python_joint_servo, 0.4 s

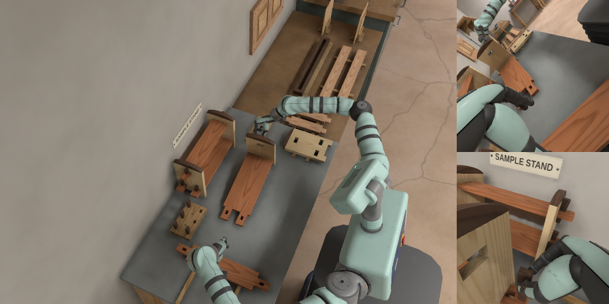R joints 79 89 -67 87 134 -47 28, 617 -339 942, -1 55 -83, 100 2 0, 1, tips 13 28 104, 14 46 106, 6 37 54. L joints 94 81 -71 94 156 -83 -37, 525 237 956, 0 0 -100, 0 100 0, 81, tips 13 10 103, 18 -85 105, 3 -90 105. Torso joints 153. Base. Camera 217 750 2363, 27 -54 -80, -91 -42 -3
right.servo_j([1.387, 1.559, -1.171, 1.526, 2.346, -0.814, 0.484])
right.gripper.move(0.001)
right.move_thumb(0.013, 0.028, 0.104)
right.move_index(0.014, 0.046, 0.106)
right.move_middle(0.006, 0.037, 0.054)
left.servo_j([1.638, 1.413, -1.243, 1.645, 2.716, -1.449, -0.638])
left.gripper.move(0.081)
left.move_thumb(0.013, 0.010, 0.103)
left.move_index(0.018, -0.085, 0.105)
left.move_middle(0.003, -0.090, 0.105)
torso.move(0.153)
base.move(0.000, 0.000, 0.000)

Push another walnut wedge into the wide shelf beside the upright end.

right.servo_j([1.403, 1.548, -1.190, 1.557, 2.281, -0.781, 0.550])
right.gripper.move(0.000)
right.move_thumb(0.014, 0.036, 0.102)
right.move_index(0.014, 0.039, 0.103)
left.move_thumb(0.013, 0.010, 0.104)
left.move_index(0.018, -0.089, 0.104)
left.move_middle(0.003, -0.089, 0.105)
